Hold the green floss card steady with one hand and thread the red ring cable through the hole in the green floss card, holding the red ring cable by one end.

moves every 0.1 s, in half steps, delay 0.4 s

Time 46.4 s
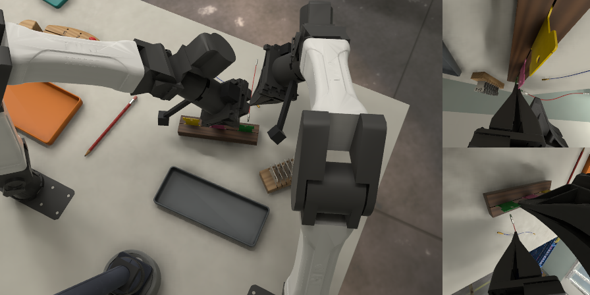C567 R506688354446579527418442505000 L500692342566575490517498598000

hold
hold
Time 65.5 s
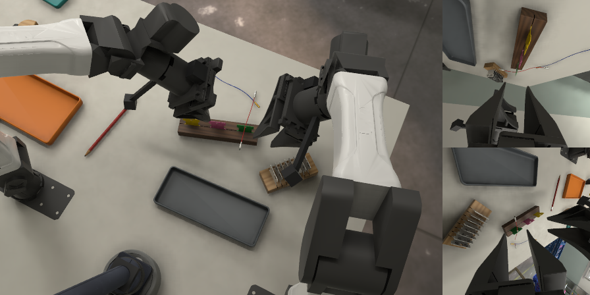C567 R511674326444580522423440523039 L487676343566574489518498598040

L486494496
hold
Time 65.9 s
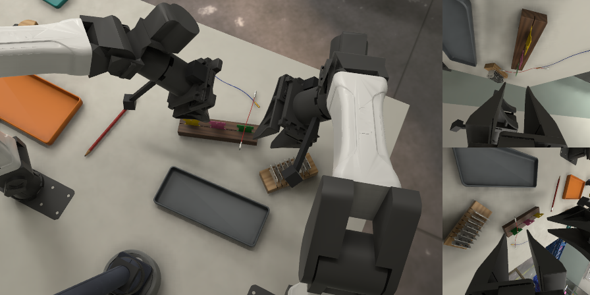C567 R511674326444580521423440523039 L487676343566575489518498598040

hold
hold
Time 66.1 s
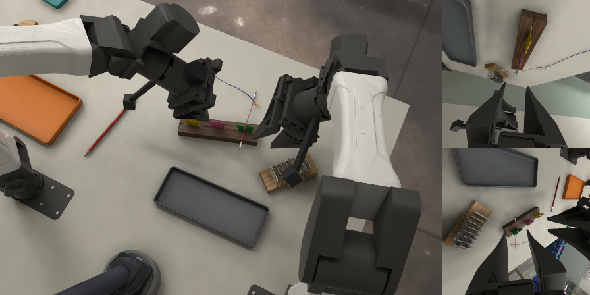C567 R511674326444580521423440523039 L487676343566575489518498598040

hold
hold
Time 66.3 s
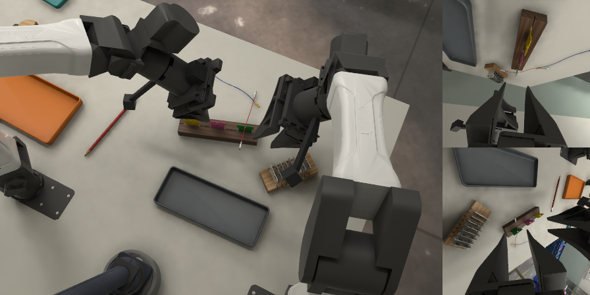C567 R511674326444580521423440523039 L487676343566575489518498598040

done
